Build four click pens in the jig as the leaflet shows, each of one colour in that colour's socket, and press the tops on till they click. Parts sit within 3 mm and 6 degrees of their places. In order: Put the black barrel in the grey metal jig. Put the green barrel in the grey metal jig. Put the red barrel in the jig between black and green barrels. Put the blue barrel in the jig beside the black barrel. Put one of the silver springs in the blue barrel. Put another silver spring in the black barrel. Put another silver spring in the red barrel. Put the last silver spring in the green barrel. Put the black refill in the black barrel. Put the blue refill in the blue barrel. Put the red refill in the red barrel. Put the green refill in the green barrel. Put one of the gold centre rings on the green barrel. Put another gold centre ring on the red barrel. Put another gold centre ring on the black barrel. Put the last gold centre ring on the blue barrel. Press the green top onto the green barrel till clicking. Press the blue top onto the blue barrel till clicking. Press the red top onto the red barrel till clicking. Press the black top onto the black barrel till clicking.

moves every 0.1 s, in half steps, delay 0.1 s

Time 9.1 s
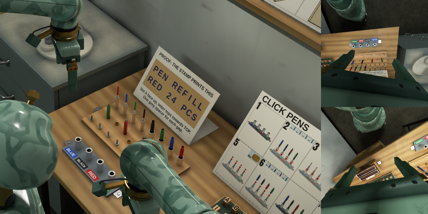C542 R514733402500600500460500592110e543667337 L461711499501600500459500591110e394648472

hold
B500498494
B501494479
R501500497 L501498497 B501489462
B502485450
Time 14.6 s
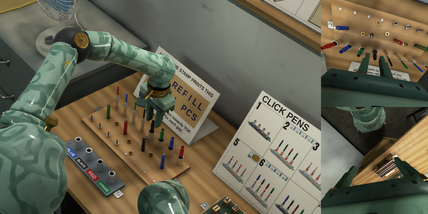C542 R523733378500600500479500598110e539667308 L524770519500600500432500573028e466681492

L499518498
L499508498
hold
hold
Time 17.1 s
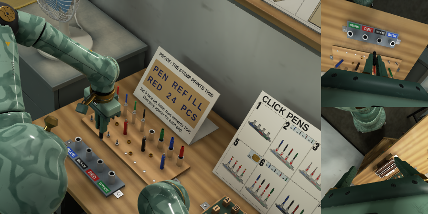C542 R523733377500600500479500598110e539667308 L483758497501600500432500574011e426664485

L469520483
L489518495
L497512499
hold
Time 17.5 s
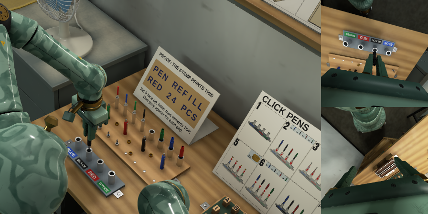C542 R523733378500600500479500598110e539667308 L477763493500600500432500574011e422661483

hold
hold
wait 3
L498510501
L498524504
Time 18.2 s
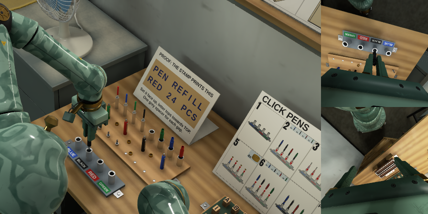C542 R523733378500600500479500598110e539667308 L477763493500600500432500574011e422662483

L499536503
L500540500
L499538498
L497530499
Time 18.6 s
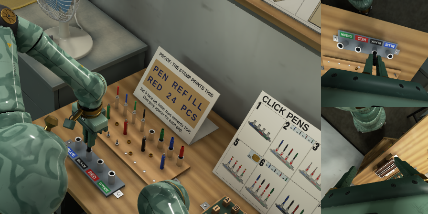C542 R523733378500600500479500598110e539667308 L477771494500600500432500574011e424666486

L500522500
L500512500500500500513
hold
L499500498
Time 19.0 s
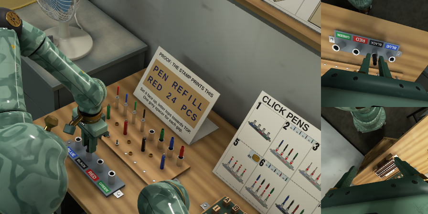C542 R523733378500600500479500598110e539667308 L477775494500600500432500574024e426669489

L499500498
hold
hold
hold
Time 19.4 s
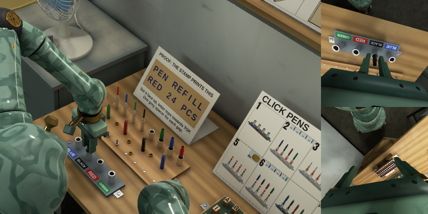C542 R523733378500600500479500598110e539667308 L477775494500600500432500574024e426669489

L500484500
L500464500500500500504
L506444501
L512428504
